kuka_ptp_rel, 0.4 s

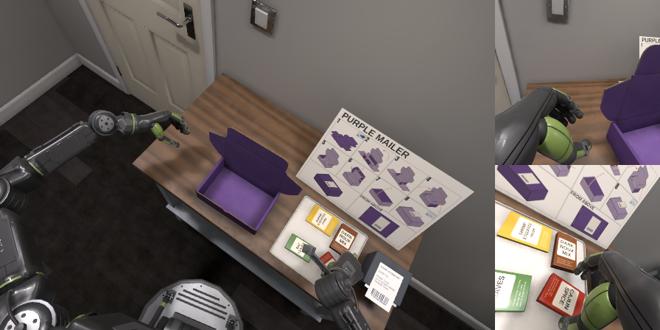R joints 41 76 -49 128 39 -87 83, 415 -371 904, 0 -3 -100, 82 -57 1, 68, tips 15 5 124, 24 89 125, 6 88 125, -10 40 67, -21 39 59. L joints 80 58 -83 81 127 -38 2, 594 215 1009, -3 -70 -71, -97 19 -15, 34, tips 15 -22 124, 21 -72 125, 4 -71 125, -12 -72 121, -27 -74 110. Torso joints 403. Base. Camera 219 -92 1810, 41 9 -91, 35 -93 7

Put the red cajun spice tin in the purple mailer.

R: PTP_REL {A1 -3.13, A2 -0.49, A3 -1.76, A4 -1.43, A5 -3.77, A6 3.20, A7 1.67}
R: GRIP(68.5)
L: GRIP(34.4)
